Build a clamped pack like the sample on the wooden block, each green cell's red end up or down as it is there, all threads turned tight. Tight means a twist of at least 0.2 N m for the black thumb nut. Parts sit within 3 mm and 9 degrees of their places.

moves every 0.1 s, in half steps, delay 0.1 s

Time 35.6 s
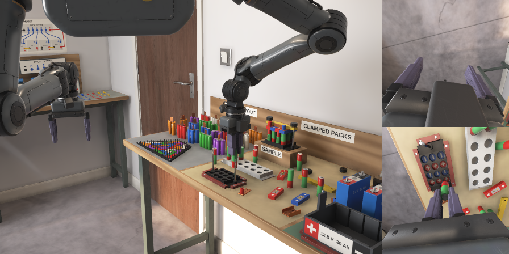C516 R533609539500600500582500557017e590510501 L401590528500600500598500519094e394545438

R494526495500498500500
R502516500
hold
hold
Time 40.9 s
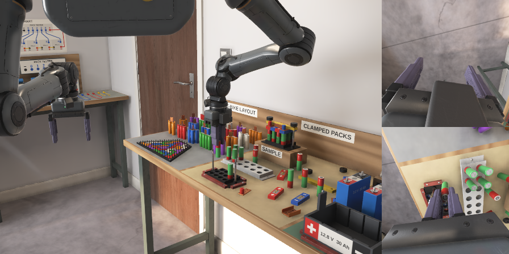C516 R524606562500600501582499557017e582514523 L401590528500600500598500519094e395545438

R520514399
R514528417
R512532439
R507530469
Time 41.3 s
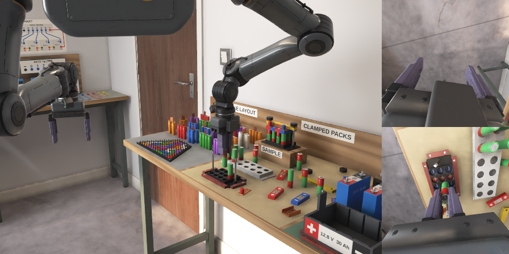C516 R527611544500600500582500557017e589508514 L401590527500600500598500519094e395545438

R503526492
R500514502
hold
hold
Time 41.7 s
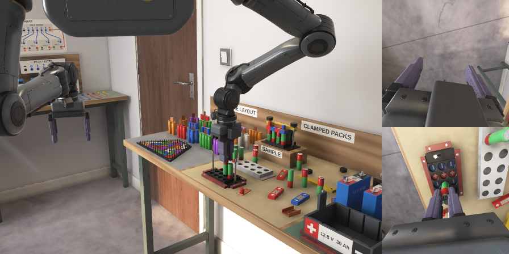C516 R528614543500600500582500557017e589509513 L401589528500600500598500519094e394545438

R500500500
R500502500
R500506500
R502510502
R500514502
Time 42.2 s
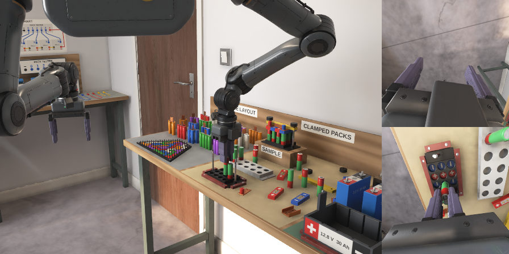C516 R528615543500600500582500557017e588510513 L401590528500600500598500519094e394545438

R500516500
R502516500
R502512500
R500508500
